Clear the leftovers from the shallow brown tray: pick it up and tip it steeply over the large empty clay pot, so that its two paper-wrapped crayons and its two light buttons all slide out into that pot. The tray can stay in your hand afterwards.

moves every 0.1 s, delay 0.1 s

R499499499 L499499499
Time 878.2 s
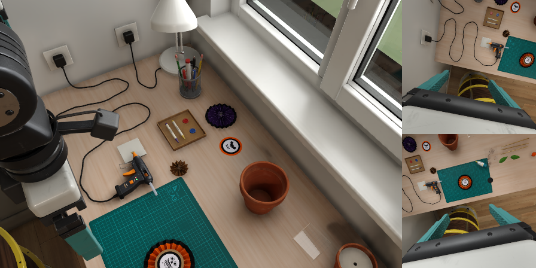C553 R459613303500600500551500414110e379548265 L394625409499600500551500414110e321548359

L504504498500500499500
L513513497501500498497
R499500500 L522522495503500496500
L531529494504500494491
L535533493504500492500
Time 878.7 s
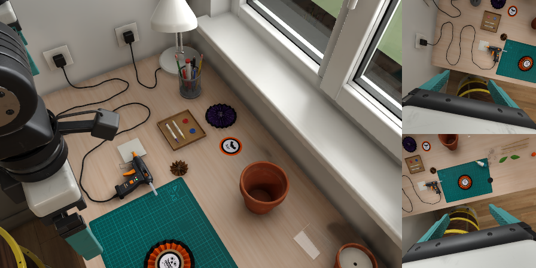C553 R459613303500600500551500414110e379548265 L403634407505600503551500414101e325549361

L536534494505500491491
L536534495506500490500
L537534495506500489489
L537534495506500488500
L537534496507500488487
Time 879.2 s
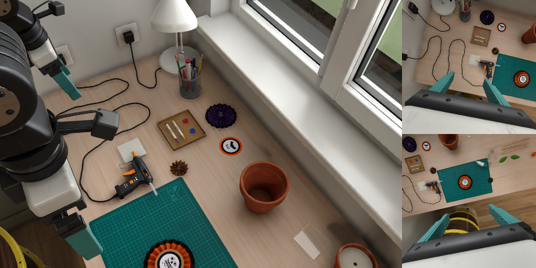C553 R459613303500600500551500414110e379548265 L424654405522597513552500414081e334552363

L536534496507501488500
L536534497507501487486
L536533498507500487500
L537533498507500487486
L536534499507500487500
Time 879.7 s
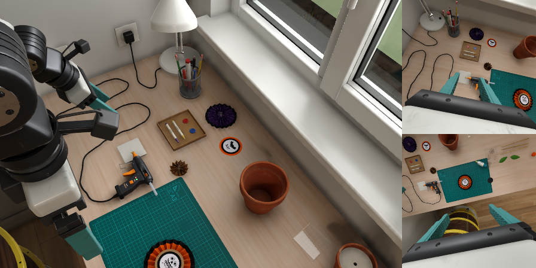C553 R459613303500600500551500414110e379548265 L445673404543587525551500414039e351558361

L536535500507500488486
L535534501507500489500
L535533502507500489491
L534534504506500489500
L533534506506500490500
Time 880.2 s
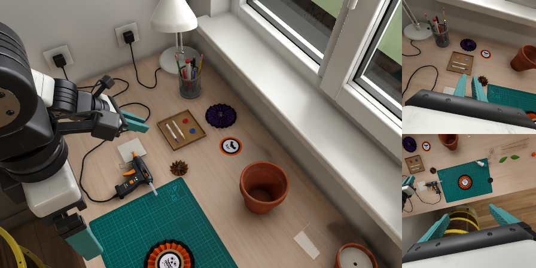C553 R459613303500600500551500414110e379548265 L465693404559574534551500414016e379575346

L532535508505500491500
L532536509505500493500
L526532511504500495500
L519525509502500497497
L511515507
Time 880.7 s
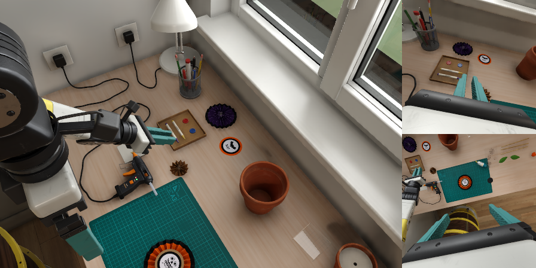C553 R459613303500600500551500414110e379548265 L480711409566565539551500414016e396599342

hold
hold
L499499500
hold
hold
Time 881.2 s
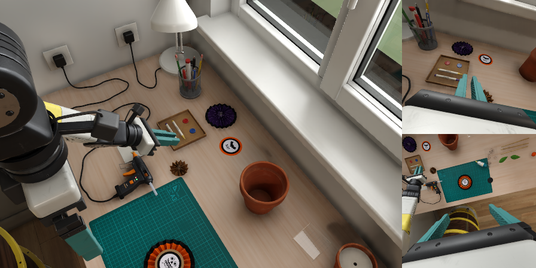C553 R459613303500600500551500414110e379548265 L481713410566564539551500414013e397601342

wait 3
L498498501
hold
hold
L500500500
L504508504
L508516507
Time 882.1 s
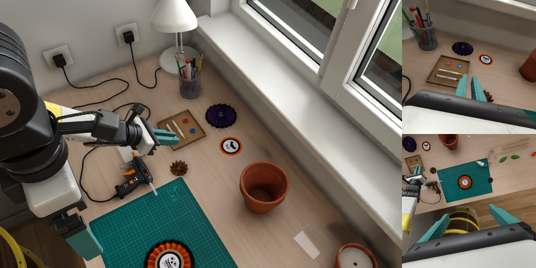C553 R459613303500600500551500414110e379548265 L482713410566564539551500414013e398602343

L510520509
L511519508499500499500
L510515507
L508511505
L505507504
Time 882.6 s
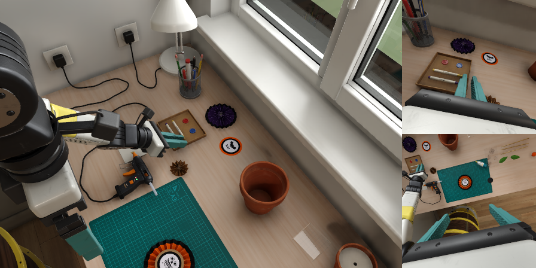C553 R459613303500600500551500414110e379548265 L488723414566564538551499414013e401613348

L502505502
hold
hold
L499499500500500500486
hold
hold
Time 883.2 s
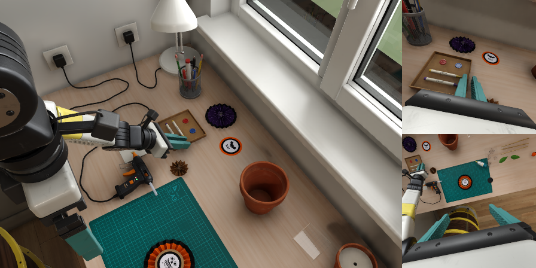C553 R459613303500600500551500414110e379548265 L489725415566564538551499414013e401614349

hold
hold
hold
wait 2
L499490500
L499480499
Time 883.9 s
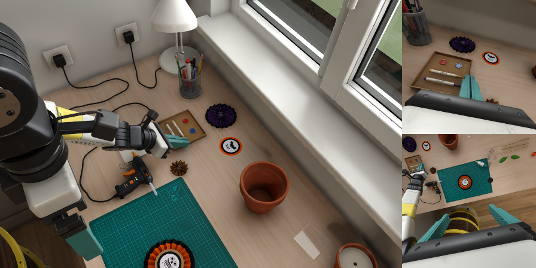C553 R459613303500600500551500414110e379548265 L489724415566564538551499414001e401613349

L500467496500501500500
L502458492500504500500
L505453484500507500500
L508454476500510500500
L512459467500513500500e482470510
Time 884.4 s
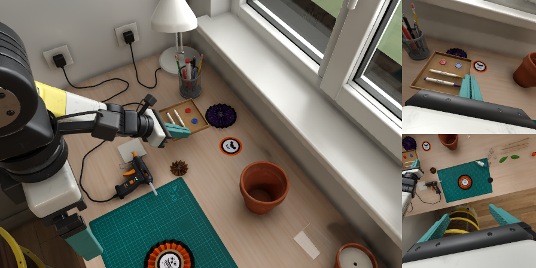C553 R459613303500600500551500414110e379548265 L492702408570564532542499409001e393595351

L514466460500515500500e483477511
L516474453500515500500e486484514
L517480450500516500500e489491517
L517486448500517500500e493498518
L518492446499517500500
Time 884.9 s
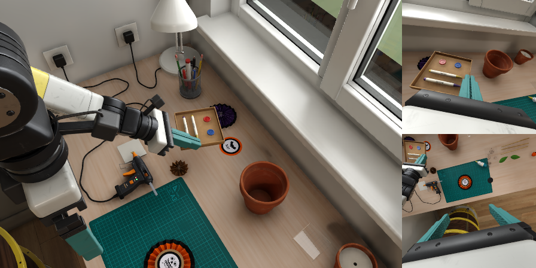C553 R459613303500600500551500414110e379548265 L501689383576564511514500401001e386586357

L518495446499516499500
L517497447499515499500
L517499447500514500500
L516500449500512500500
L512500459499508499500
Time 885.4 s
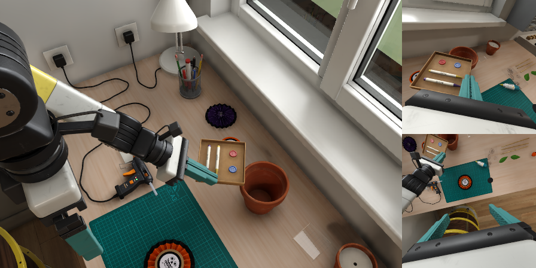C553 R459613303500600500551500414110e379548265 L512688354576564490487500401001e387593365

L508500472499505499500
L503500485
L500499496
hold
hold
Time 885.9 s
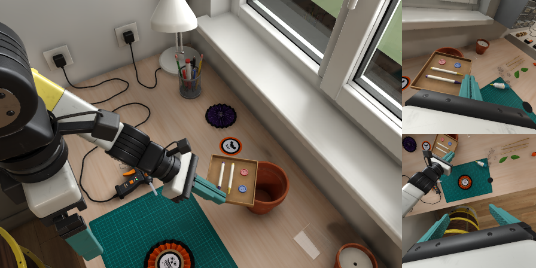C553 R459613303500600500551500414110e379548265 L515688347576564486483499401001e389596365

hold
hold
L498500499
hold
hold
hold
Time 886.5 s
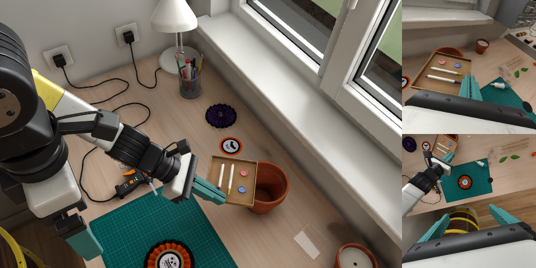C553 R459613303500600500551500414110e379548265 L515688346576564486483499401001e389596365

L501496497499498503500
L504492494497495507500
L508489491494492509500
L512487486492490510500
L515488484490488510500
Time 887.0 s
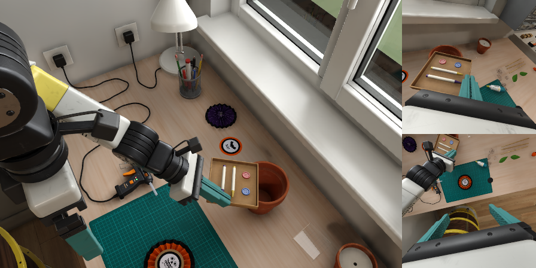C553 R459613303500600500551500414110e379548265 L519684342568572489495489401001e392602366

L518489484489487507500
L520490484488485503500
L521490486486484500500
L521487491484483496500
L520486496483483493500
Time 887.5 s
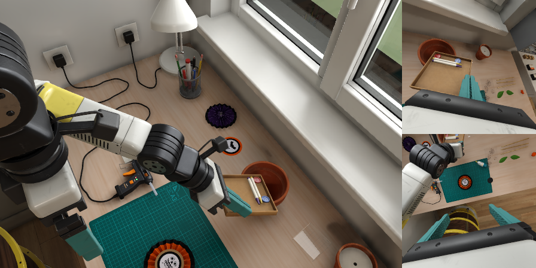C553 R459613303500600500551500414110e379548265 L531679335568573489524464410001e398610355

L517483500481483490500
L513482505480484488500
L508481509479485487500
L505482512478486487500
L502483515477487488500
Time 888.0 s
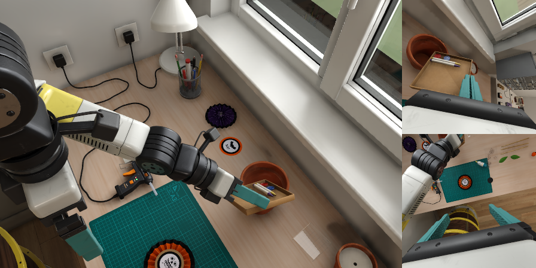C553 R459613302500600500551500414110e379548265 L538670338585551487535428441001e397605355

L501484517476487489500
L501485519475488491500e498500509
L501488521475489494500
L501491522476490497500
L502493521477491498500
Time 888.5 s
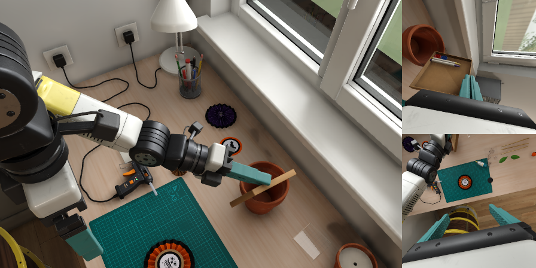C553 R459613303500600500551500414110e379548265 L539663348594533489532406489001e394604361

L503495520479492500500
L504497519481493502500
L504499518482494503500
L504500518483494503500
L504501518483493503500
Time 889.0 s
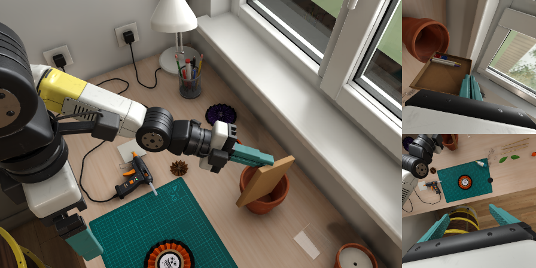C553 R459613303500600500551500414110e379548265 L542663359594532490534410528001e394612370

L503502518483493503500
L501504518483493502500
L499503519483493500500
L495504518483494497500
L492504518483494494500
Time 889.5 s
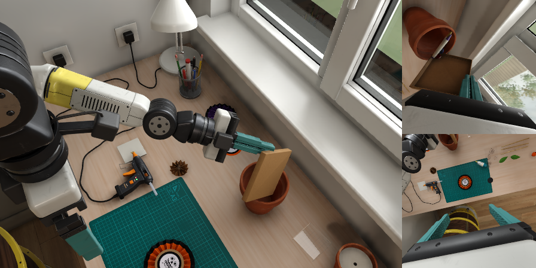C553 R459613303500600500551500414110e379548265 L543665369595530492529425560001e393619377

L491503514483496492500
L490501511484497491500
L490497508487497490500
L492493505489498490500
L495494502494499494500
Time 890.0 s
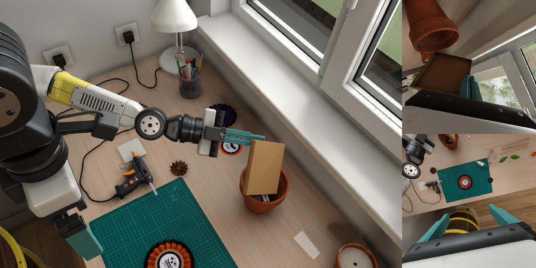C553 R459613303500600500551500414110e379548265 L539665375599513493513441580001e386634392

L497497501498500497500
hold
hold
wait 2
L499498499
hold
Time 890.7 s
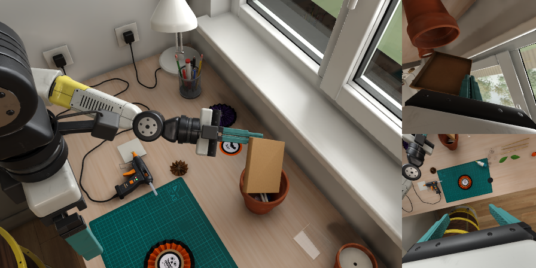C553 R459613303500600500551500414110e379548265 L538665376599510493512442581001e385637393

hold
hold
L497495499505502500500
L496492498511505500500
L494490497519508501500
L493489496526510501500
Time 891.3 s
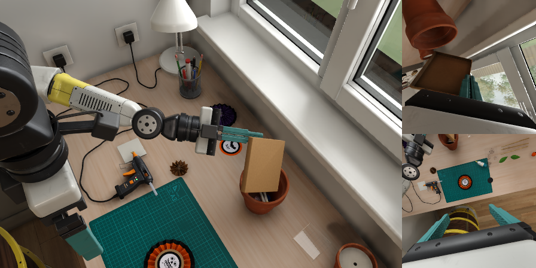C553 R459613303500600500551500414110e379548265 L538663375599512489516433573001e384634394

L492488496530512500500
L491489497531513500500
L491491497532514501500
L491492496532514501500
L491498497532513500500
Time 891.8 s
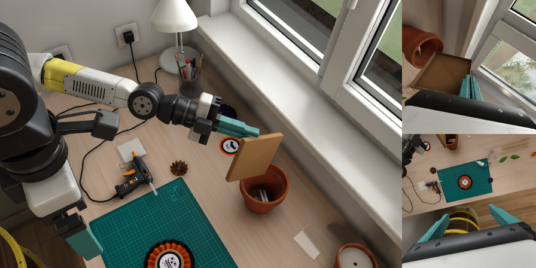C553 R459613303500600500551500414110e379548265 L534658373594524476529406518001e382631397

L492503498532513500500e502508498
L492507498531514501500e504507496
L492509498531513501500e505501494
L493509498532513500500e505496493
L493509499532513500500
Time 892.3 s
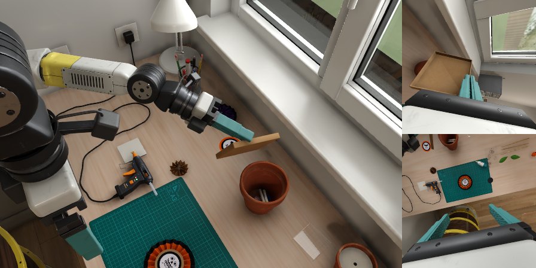C553 R459613303500600500551500414110e379548265 L530661372587542473527415454001e383631396

L493509500532513501500
L493509499532513501500
L493509500533513501500
L492509501532513500500
L492508500530513500500e503491493
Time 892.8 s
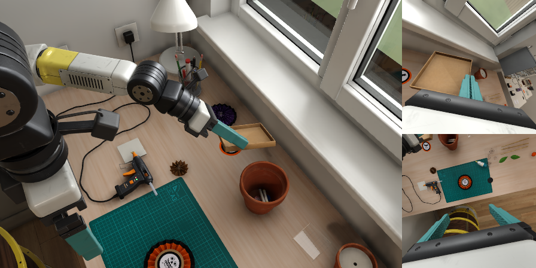C553 R459613303500600500551500414110e379548265 L527667373580558483509460409001e384623392

L493508501528511501500e503492493
L494505501521508501500
L495503500514505500500
L496501499507503500500
L498500499502501500500
